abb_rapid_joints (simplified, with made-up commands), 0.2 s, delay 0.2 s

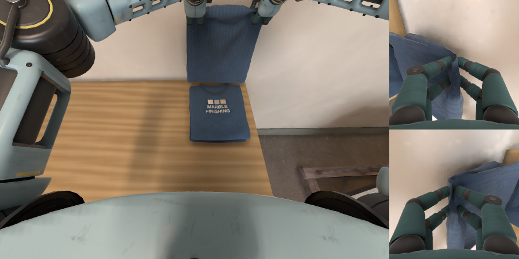R joints 118 35 -120 76 -101 45 50, 726 -223 381, 77 1 -64, -64 -1 -77, 3, tips 18 -11 128, 19 8 128, -19 9 129, -19 -9 129. L joints 106 1 -102 53 67 -61 -118, 723 -2 380, 76 1 -65, 65 0 76, 0, tips 18 8 128, 19 -8 128, -19 -9 128, -19 10 129. Torso joints 755. Base. Head 0 62. Camera 120 -1 635, 47 0 -88, 0 -100 0
T_ROB_R: MoveAbsJ [118.3,35.0,-119.6,76.4,-101.3,45.3,50.3], v10, fine, tool0;
T_ROB_R: g_MoveTo 2.8;
T_ROB_R: Set_thumb [18.1,-10.9,128.5];
T_ROB_R: Set_index [18.6,8.0,128.0];
T_ROB_R: Set_middle [-18.6,9.2,128.7];
T_ROB_R: Set_ring [-18.6,-8.7,129.1];
T_ROB_L: MoveAbsJ [106.2,1.2,-102.5,53.3,67.5,-61.4,-117.9], v10, fine, tool0;
T_ROB_L: g_MoveTo 0.0;
T_ROB_L: Set_thumb [18.0,8.4,128.1];
T_ROB_L: Set_index [18.6,-7.6,128.0];
T_ROB_L: Set_middle [-18.6,-8.8,128.4];
T_ROB_L: Set_ring [-18.6,9.7,129.0];
Set_torso [754.7];
Set_base [0.0,0.0,0.0];
Set_head [0.0,62.0];

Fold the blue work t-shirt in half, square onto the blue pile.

T_ROB_R: MoveAbsJ [119.1,36.1,-122.6,80.8,-104.8,43.5,55.8], v100, fine, tool0;
T_ROB_R: g_MoveTo 0.0;
T_ROB_R: Set_thumb [18.7,14.4,113.2];
T_ROB_R: Set_index [18.6,-27.6,99.2];
T_ROB_R: Set_middle [-18.6,-27.7,99.2];
T_ROB_R: Set_ring [-18.6,29.3,98.0];
T_ROB_L: MoveAbsJ [106.6,3.6,-105.8,59.5,66.7,-60.1,-112.9], v150, fine, tool0;
T_ROB_L: Set_thumb [19.0,-16.5,112.0];
T_ROB_L: Set_index [18.6,27.9,99.4];
T_ROB_L: Set_middle [-18.6,28.3,98.8];
T_ROB_L: Set_ring [-18.6,-29.1,98.0];
Set_torso [753.8];
Set_base [0.0,0.1,0.0];
Set_head [-0.1,61.9];
